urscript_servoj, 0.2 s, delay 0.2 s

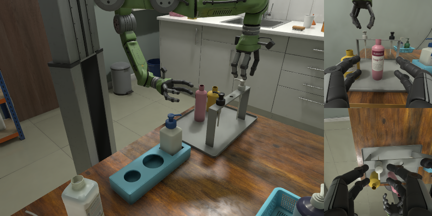R joints -19 33 41 18 143 112 -78, 620 -8 231, 0 0 -100, -48 -87 0, 40, tips 18 -28 147, 18 28 147, -18 28 147, -18 -28 147. L joints -40 -37 30 50 3 56 63, 381 21 108, 89 -45 0, -45 -89 0, 82, tips 19 49 147, 18 -49 146, -18 -49 146, -18 49 147. Torso joints 825. Base. Camera 555 -919 558, -25 84 -48, 96 27 -2
servoj([-0.3388, 0.5790, 0.7125, 0.3130, 2.5010, 1.9545, -1.3645]) # right
rq_move(173) # right
set_thumb([0.018, -0.028, 0.147]) # right
set_index([0.018, 0.028, 0.147]) # right
set_middle([-0.018, 0.028, 0.147]) # right
set_ring([-0.018, -0.028, 0.147]) # right
servoj([-0.6990, -0.6456, 0.5286, 0.8760, 0.0535, 0.9756, 1.0981]) # left
rq_move(90) # left
set_thumb([0.019, 0.049, 0.147]) # left
set_index([0.018, -0.049, 0.146]) # left
set_middle([-0.018, -0.049, 0.146]) # left
set_ring([-0.018, 0.049, 0.147]) # left
set_torso([0.825])
set_base([0.000, 0.000, 0.0000])

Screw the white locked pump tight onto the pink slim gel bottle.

servoj([-0.3366, 0.5745, 0.7110, 0.3154, 2.5031, 1.9504, -1.3645]) # right
rq_move(184) # right
set_thumb([0.018, -0.024, 0.147]) # right
set_index([0.018, 0.024, 0.147]) # right
set_middle([-0.018, 0.024, 0.147]) # right
set_ring([-0.018, -0.024, 0.147]) # right
servoj([-0.6920, -0.6354, 0.5249, 0.8694, 0.0449, 0.9740, 1.1047]) # left
rq_move(101) # left
set_thumb([0.019, 0.044, 0.147]) # left
set_index([0.018, -0.045, 0.146]) # left
set_middle([-0.018, -0.045, 0.146]) # left
set_ring([-0.018, 0.045, 0.147]) # left
set_base([0.000, 0.000, 0.0001])
